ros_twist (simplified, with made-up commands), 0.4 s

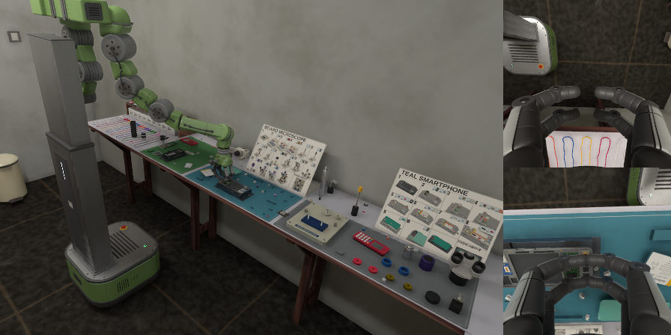R 350 -583 36, 1 0 -100, 0 100 0, 0, tips 18 -6 129, 18 6 129, -18 6 130, -18 -6 130. L 68 540 99, 0 0 -100, -1 100 0, 18, tips 19 17 131, 18 -17 131, -18 -17 131, -18 17 131. Base. Camera -650 -1550 807, 70 55 -45, 64 -76 7

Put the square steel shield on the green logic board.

right_twist: {linear: {x: 0.073, y: 0.103, z: 0.055}, angular: {x: -0.01, y: -0.04, z: 0.17}}
right_gripper: {position: 0.024}
right_thumb: {thumb_x: 0.000, thumb_y: -0.028, thumb_z: 0.004}
right_index: {index_x: 0.000, index_y: 0.034, index_z: 0.007}
right_middle: {middle_x: 0.000, middle_y: 0.036, middle_z: 0.007}
right_ring: {ring_x: 0.000, ring_y: -0.036, ring_z: 0.007}
left_twist: {linear: {x: 0.000, y: -0.001, z: 0.001}, angular: {x: 0.01, y: 0.00, z: 0.00}}
left_gripper: {position: 0.018}
left_thumb: {thumb_x: 0.000, thumb_y: 0.000, thumb_z: 0.000}
left_index: {index_x: 0.000, index_y: 0.000, index_z: 0.000}
left_middle: {middle_x: 0.000, middle_y: 0.000, middle_z: 0.000}
left_ring: {ring_x: 0.000, ring_y: 0.000, ring_z: 0.000}
cmd_vel: {linear: {x: 0.000, y: 0.000}, angular: {z: 0.000}}
